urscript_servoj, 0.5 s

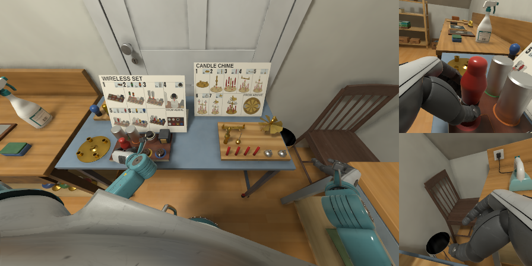R joints -11 33 -8 131 -24 -67 128, 450 -345 178, 81 21 -55, 25 -97 0, 25, tips 15 19 124, 15 75 126, 6 44 74. L joints -14 20 -11 115 -47 -92 148, 339 431 70, 65 38 -66, 45 -89 -7, 25, tips 16 -27 124, 21 -67 125, 4 -67 125. Torso joints 359. Base. Camera 122 20 627, 58 17 -80, 28 -96 0
servoj([-0.1961, 0.5704, -0.1443, 2.2798, -0.4112, -1.1739, 2.2255]) # right
rq_move(187) # right
set_thumb([0.015, 0.019, 0.124]) # right
set_index([0.015, 0.075, 0.126]) # right
set_middle([0.006, 0.044, 0.074]) # right
servoj([-0.2505, 0.3438, -0.1876, 2.0108, -0.8139, -1.6064, 2.5861]) # left
rq_move(189) # left
set_thumb([0.016, -0.027, 0.124]) # left
set_index([0.021, -0.067, 0.125]) # left
set_middle([0.004, -0.067, 0.125]) # left
set_torso([0.359])
set_base([0.000, 0.000, 0.0000])

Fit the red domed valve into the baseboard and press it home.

servoj([-0.1926, 0.5694, -0.1463, 2.2796, -0.4113, -1.1766, 2.2234]) # right
set_index([0.015, 0.075, 0.125]) # right
servoj([-0.2733, 0.3625, -0.1876, 1.9936, -0.7943, -1.5467, 2.6007]) # left
rq_move(228) # left
set_thumb([0.016, -0.049, 0.118]) # left
set_index([0.020, -0.053, 0.121]) # left
set_middle([0.004, -0.059, 0.123]) # left
